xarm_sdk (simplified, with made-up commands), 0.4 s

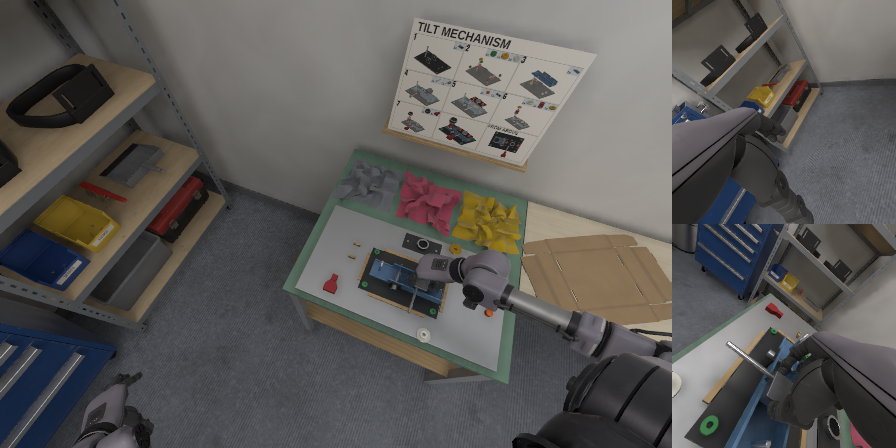R 290 -404 840, 1 0 -100, 86 52 1, 21, tips 15 21 124, 23 70 125, 5 45 63, -12 43 56, -28 40 51. L 456 339 889, 0 0 -100, -100 0 0, 96, tips 15 12 123, 26 -105 124, 5 -106 125, -16 -106 122, -40 -102 103. Base. Head -36 60. Camera 214 -39 1668, 41 -29 -87, -58 -81 0
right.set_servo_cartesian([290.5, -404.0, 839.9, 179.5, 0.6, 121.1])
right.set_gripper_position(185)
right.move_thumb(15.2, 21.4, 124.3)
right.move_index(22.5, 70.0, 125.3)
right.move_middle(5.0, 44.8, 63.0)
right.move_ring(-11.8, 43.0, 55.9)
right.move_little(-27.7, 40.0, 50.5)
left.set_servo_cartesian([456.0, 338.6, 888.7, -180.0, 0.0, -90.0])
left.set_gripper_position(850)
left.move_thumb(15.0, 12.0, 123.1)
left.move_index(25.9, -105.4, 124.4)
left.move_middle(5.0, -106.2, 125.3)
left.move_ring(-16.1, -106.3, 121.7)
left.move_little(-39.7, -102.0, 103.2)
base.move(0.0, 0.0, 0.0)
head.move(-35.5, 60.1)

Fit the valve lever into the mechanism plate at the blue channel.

right.set_servo_cartesian([291.2, -404.9, 837.6, 179.6, 1.7, 121.6])
right.set_gripper_position(53)
right.move_thumb(21.4, 52.7, 114.2)
right.move_index(19.5, 38.9, 113.2)
right.move_ring(-11.7, 43.1, 56.0)
right.move_little(-27.5, 40.1, 50.5)
left.set_servo_cartesian([455.7, 338.6, 888.6, -180.0, 0.0, -90.0])
head.move(-35.4, 60.1)
